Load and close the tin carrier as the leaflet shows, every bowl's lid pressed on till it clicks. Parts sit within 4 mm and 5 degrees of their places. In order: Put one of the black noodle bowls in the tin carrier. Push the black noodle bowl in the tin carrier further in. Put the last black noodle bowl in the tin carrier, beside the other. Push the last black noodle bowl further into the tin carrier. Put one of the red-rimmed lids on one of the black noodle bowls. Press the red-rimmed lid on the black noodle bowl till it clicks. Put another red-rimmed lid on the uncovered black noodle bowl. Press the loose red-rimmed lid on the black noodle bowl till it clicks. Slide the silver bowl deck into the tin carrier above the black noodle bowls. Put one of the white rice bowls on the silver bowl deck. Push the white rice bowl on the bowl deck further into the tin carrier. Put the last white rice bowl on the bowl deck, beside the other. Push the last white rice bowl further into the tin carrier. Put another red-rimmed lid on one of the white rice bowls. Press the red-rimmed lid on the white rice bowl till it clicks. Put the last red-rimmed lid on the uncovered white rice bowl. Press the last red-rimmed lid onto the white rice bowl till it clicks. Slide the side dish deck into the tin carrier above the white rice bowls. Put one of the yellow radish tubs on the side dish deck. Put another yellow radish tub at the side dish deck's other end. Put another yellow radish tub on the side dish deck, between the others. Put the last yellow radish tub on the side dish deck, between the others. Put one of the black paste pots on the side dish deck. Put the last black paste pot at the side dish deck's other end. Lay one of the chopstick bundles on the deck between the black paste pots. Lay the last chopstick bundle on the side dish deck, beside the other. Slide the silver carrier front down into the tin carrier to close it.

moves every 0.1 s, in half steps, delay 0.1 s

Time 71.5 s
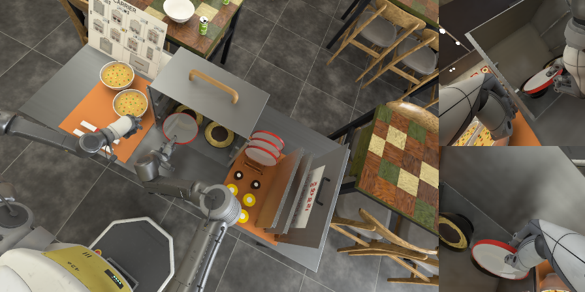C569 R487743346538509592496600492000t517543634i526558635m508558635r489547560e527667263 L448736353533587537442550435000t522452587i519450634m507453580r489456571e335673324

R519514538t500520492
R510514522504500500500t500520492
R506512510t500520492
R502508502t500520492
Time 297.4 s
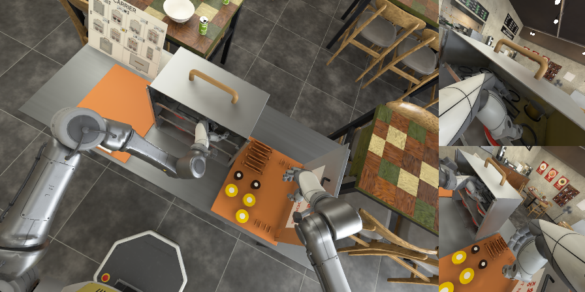C569 R588676282500600500499500600040t514523634i525578635m506579635r488579631e603650172 L532694342578541547547510412040t512488634i516410636m507453580r489457571e431635306

L463494467
L478498480
L490498490
hold
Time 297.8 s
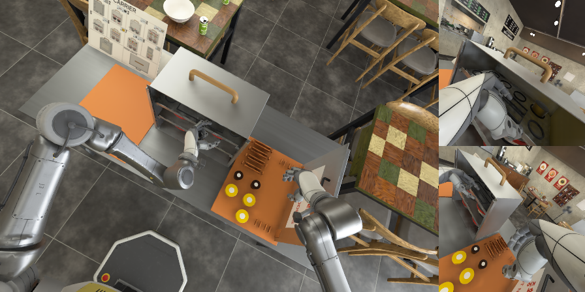C569 R588676282500600500499500600040t514523634i525578635m506579635r488579631e603650172 L524693335578541547547510412040t512488634i516410636m507453580r489457571e426632306

L496498498
hold
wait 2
Rt499496501i499506502m500494497r500498499
Rt497485502i496518503m499478484r500484492
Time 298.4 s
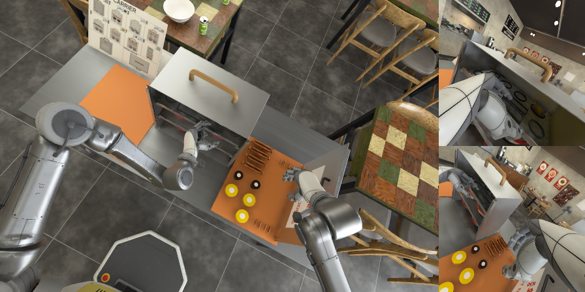C569 R588676282500600500499500600040t514523634i525578635m506579635r488579631e603650172 L524693334578541547547510412040t512488634i516410636m507453580r489457571e426632306

Rt496475501i494527501m500472466r500471474
Rt496473498i494525497m501477453r500469454
Ri495515496m501490467r499481455
Ri497507498m501498482r501494473
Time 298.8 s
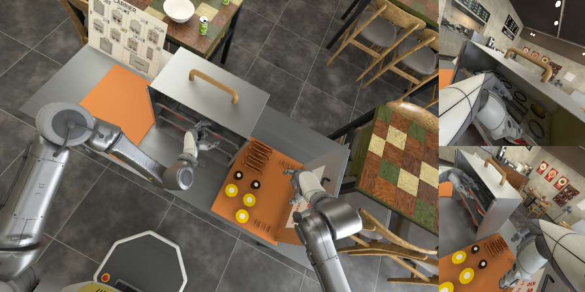C569 R588676282500600500499500600062t510498635i520605636m506549599r488549603e603650172 L524693334578541547547510412040t512488634i516410636m507453580r489457571e426632306

Rr502499490
Rm500500496r501500494
Rt500499500r500501495
L494498498
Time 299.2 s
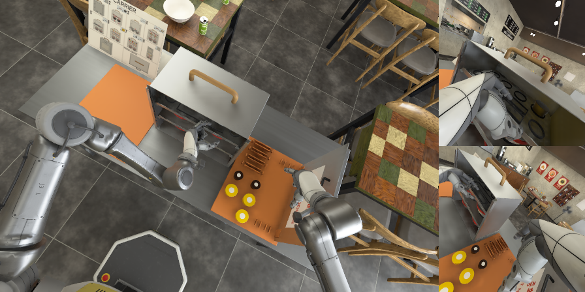C569 R588676282500600500499500600073t509490633i517613634m507547581r489542575e603650172 L524693334578541547547510412040t512488634i516410636m507453580r489457571e426632306

L478502498500502500500
L458508499
L434514501498504500500
L416518502496504500500
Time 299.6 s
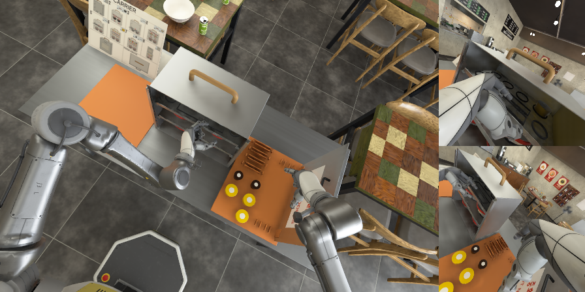C569 R588676282500600500499500600074t509490633i517612634m506547580r489543571e603650172 L520694334579541546547510412040t512488634i516410636m507453580r489457571e423632307

L400522500496506500500
L396524500496506500500
L394528502496506500500
L394530502496506500500
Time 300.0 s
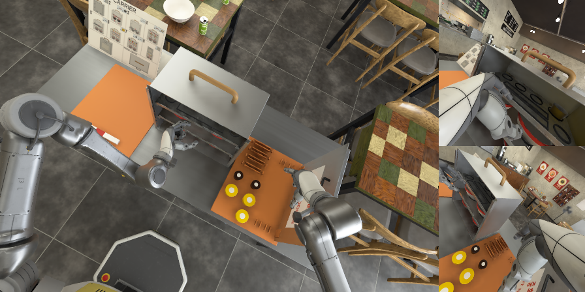C569 R588676282500600500499500600074t509490633i517612634m506547580r489543571e603650172 L502698334580542542543507410040t512488634i516410636m507453580r489457571e405632309

L394530502496506500500
L394530504496506500500
L394530504496506500500
L396530502494508500500e383522470
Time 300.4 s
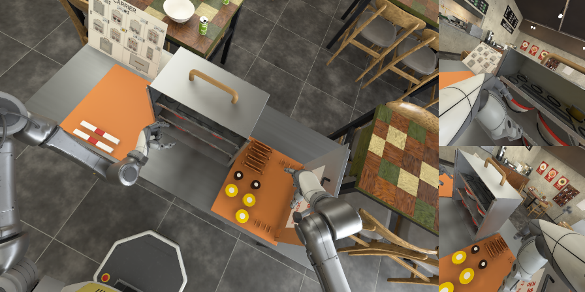C569 R588676282500600500499500600074t509490633i517612634m506547580r489543571e603650172 L480705335582544538540505408039t512488634i516410636m507453580r489457571e384635308

L402528502494510498500e377528462
L410524502494510500500e389526456
L430518501496508500500
L452512501496506500500
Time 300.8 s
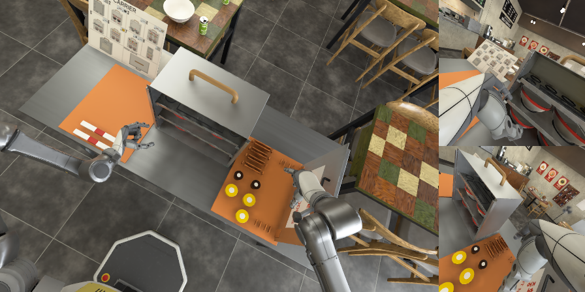C569 R588676282500600500499500600074t509490633i517612634m506547580r489543571e603650172 L460711335584545531534501406039t512488634i516410636m507453580r489457571e360639301

L476506500e472508485
hold
hold
hold
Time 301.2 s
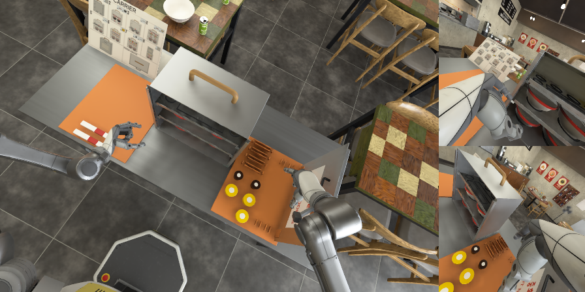C569 R588676282500600500499500600074t509490633i517612634m506547580r489543571e603650172 L454713335584546528532500405039t512488634i516410636m507453580r489457571e352641296

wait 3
L502496498
hold
L500498498
hold
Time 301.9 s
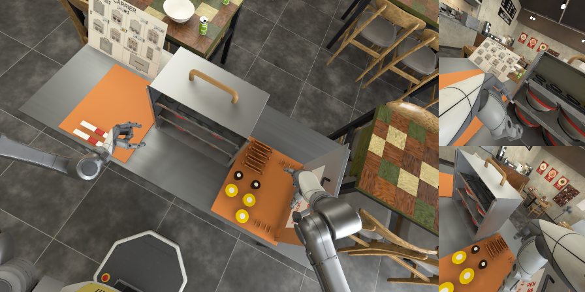C569 R588676282500600500499500600074t509490633i517612634m506547580r489543571e603650172 L454713335584546528532500405039t512488634i516410636m507453580r489457571e352641296

hold
R498492498 L498492498
R498478498e500484506 L498478498e504482502
R498460498e500464506 L500462498e504464504
R498448496e500452506 L500450496e504452504
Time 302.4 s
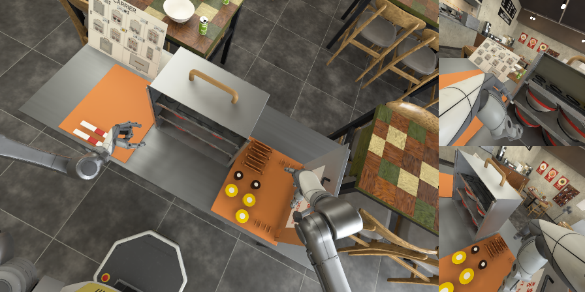C569 R588674282500600500499500600074t509490633i517612634m506547580r489543571e603649173 L454711335584546528532500405039t512488634i516410636m507453580r489457571e352639296

R498448496e500454506 L498446496e502452502
R498450498e500456506 L498448498e504452502
R500462498e500462506 L500462498e508460506
R500480498e500478504 L500480498
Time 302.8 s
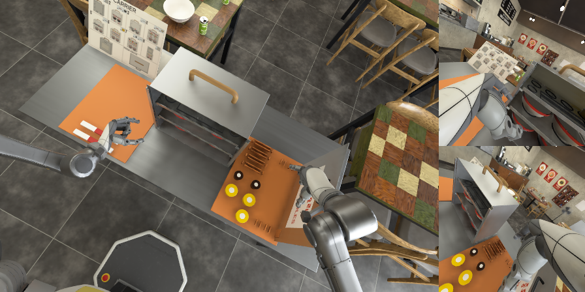C569 R587664282500600500499500600074t509490633i517612634m506547580r489543571e603639173 L454701335584545528532500405039t512488634i516410636m507453580r489457571e352629296

hold
hold
R498496498
hold
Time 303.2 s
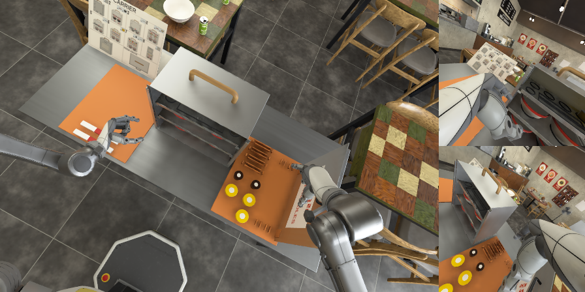C569 R588662282500600500499500600074t509490633i517612634m506547580r489543571e603636172 L454699335584546528532500405039t512488634i516410636m507453580r489457571e352626297

hold
B500506500
B500519500
B500535500
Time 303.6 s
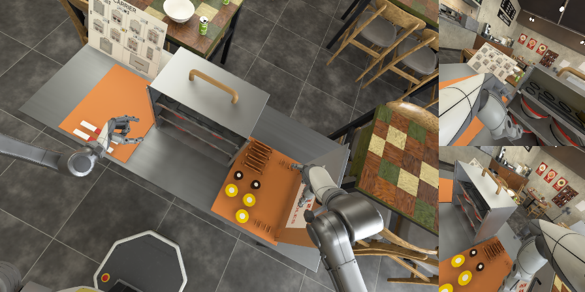C569 R587661282500600500499500600074t509490633i517612634m506547580r489543571e602636173 L454698335584546528532500405039t512488634i516410636m507453580r489457571e351626297

B500548500
B500557500
B500560500
B500556500
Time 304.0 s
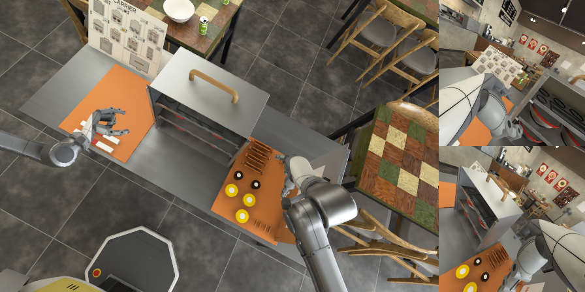C569 R571661290500600500499500600074t509490633i517612634m506547580r489543571e586636181 L437699343584546529532500405039t512488634i516410636m507453580r489457571e335626304

B500547500
B501534500
B501518500
hold
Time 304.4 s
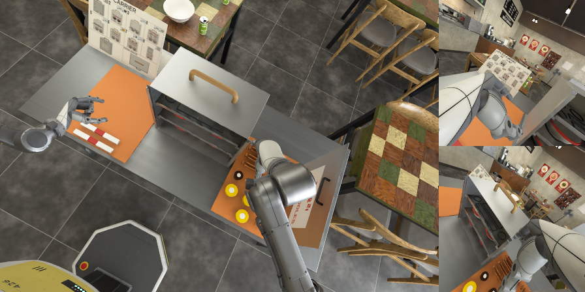C569 R552661300500600500499500600074t509490633i517612634m506547580r489543571e568636189 L419699353585545528532499405039t512488634i516410636m507453580r489457571e318626314

hold
hold
hold
hold
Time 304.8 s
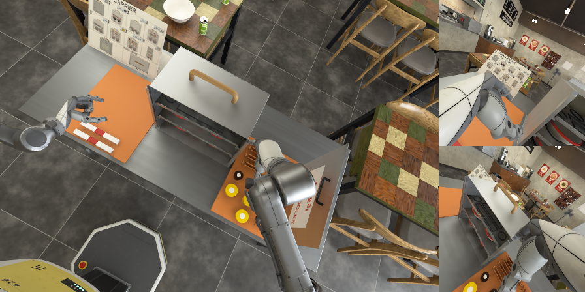C569 R553662299500600500499500600074t509490633i517612634m506547580r489543571e567636190 L420698352584546528532500405039t512488634i516410636m507453580r489457571e317626315

hold
hold
hold
R502506492496492494500t500501500i500499500
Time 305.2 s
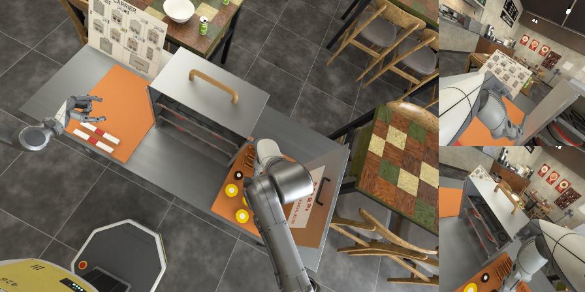C569 R552661300500600500499500600074t509490633i517612634m506547580r489543571e567636190 L418699353584545528532500405039t512488634i516410636m507453580r489457571e317626314

R500514490490484486500t501504501i500496501
R498522488482474478500t501507501i499493501
R498530486475466472500t502510501i500491501
R500538482471458469500t501508500i500490500
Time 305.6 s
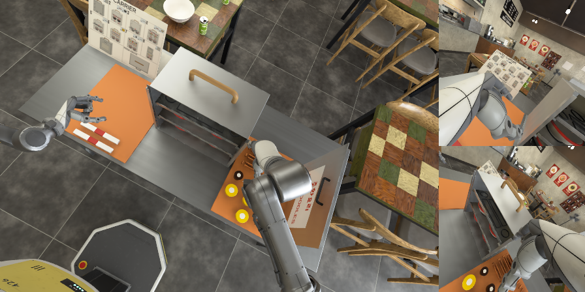C569 R553664298509599494489507599068t509493634i516608635m506547580r489543571e567635193 L419698353584546528532500405039t512488634i516410636m507453580r489457571e317626314

R502542478469456465500i500496500
R500544476467454465500t501504499i500496500
R500542476467454463500t501502500i500497500
R500544476467454463500t500501500i500499500
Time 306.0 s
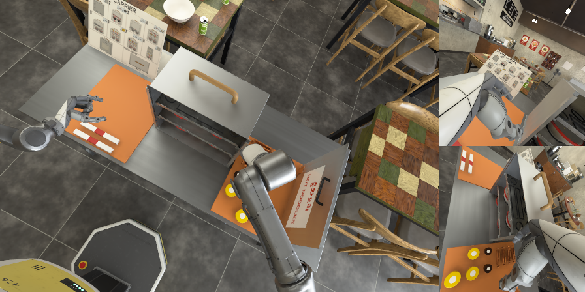C569 R554673294536591480465533587055t511502634i516599636m506547580r489543571e566636199 L419698353584546528532500405039t512488634i516410636m507453580r489457571e317626314

R502544474467454463500t500512500i500489500m500500499r500500499
R500546474467454465500t500501500i500499500m500500501r501500500
R502546474469456465500t500504500i500496500m501500500
R501546472469456465500t500496500i500505500m500500501r500500501
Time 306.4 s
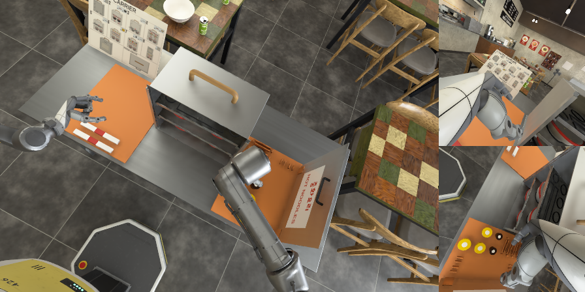C569 R556681289565573478452562562043t512510634i516591636m506547580r489544571e565638204 L419698353584546528532500405039t512488634i516410636m507453580r489457571e317626314

R501546470467454463500
R503546470467454463500
R503548470469456465500
R505548470469456465500e498520508
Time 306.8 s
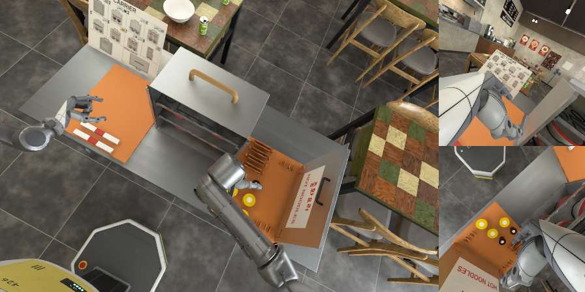C569 R558690284587548490456585530049t511506634i516596636m506547580r489544572e565641207 L419698353584546528532500405039t512488634i516410636m507453580r489457571e317626314

R505548468467454465500e500520506
R507546468467454463500e500522504
R507546468469454463500
R507548466469456465500
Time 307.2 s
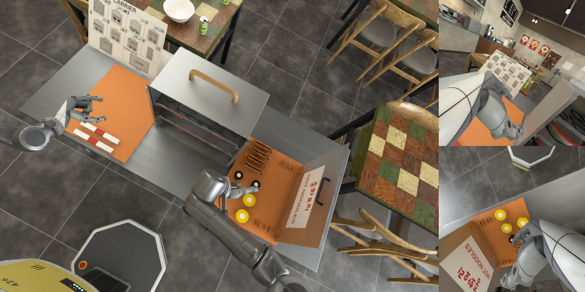C569 R559699279596524513476597497049t511506634i516596636m506547580r489544572e565645207 L419698353584545528532500405039t512488634i516410636m507453580r489457571e317626314

R509544466469456465500
R511546468467454465500
R511546468467454465500
R511544468469454465500
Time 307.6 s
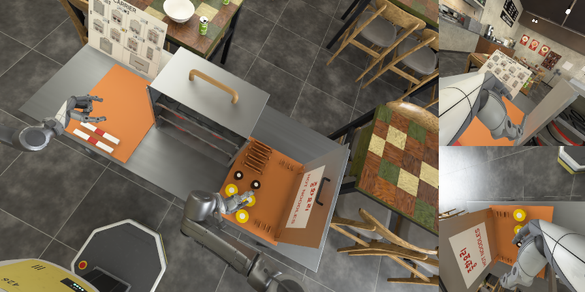C569 R561708274591506541507596472049t511506634i516596636m506547580r489544572e565650205 L419698353584546528532500405039t512488634i516410636m507453580r489457571e316626314

R513544466469454463500
R513544466469454463500
R513542468469454465500e502504482
R513540470469454465500e504500478
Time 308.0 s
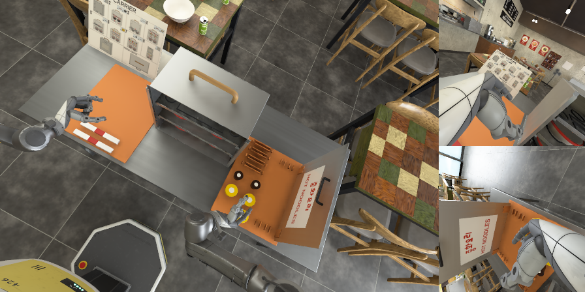C569 R563717269573496568542581460049t511506634i516596636m506547580r489544572e566654200 L419698353584546528532500405039t512488634i516410636m507453580r489457571e316626314

R515540470469454465500e503514460
R515540470467454465500e505524436
R515538470467454463500e505520428
R515538470469454463500e503514430
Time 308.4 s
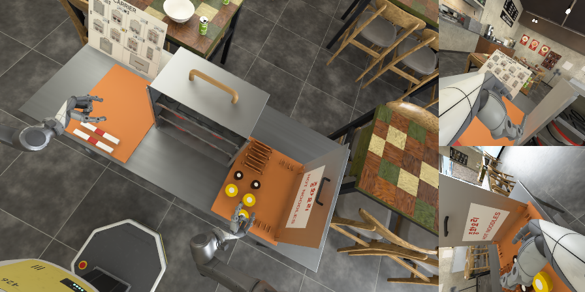C569 R565726264546499589573557463049t511506634i516596636m506547580r489544572e567656191 L419698353584546528532500405039t512488634i516410636m507453580r489457571e317626314

R515536472469452465500e501500438
R516536474469452465500e499498440
R516536474469454465500e499490456
R518536474467454465500e497490458
